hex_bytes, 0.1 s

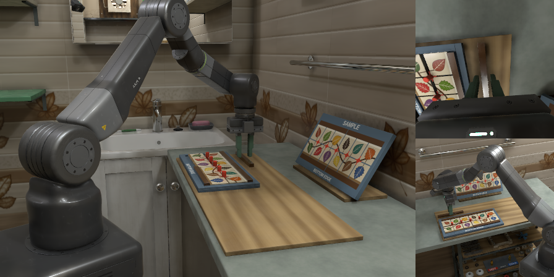R 119 330 1249, 0 100 0, 98 0 21, 25. Base. Camera 1215, 0 22 98, 100 1 0

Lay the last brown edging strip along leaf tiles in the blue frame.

8027FC80E800800800C52800800800
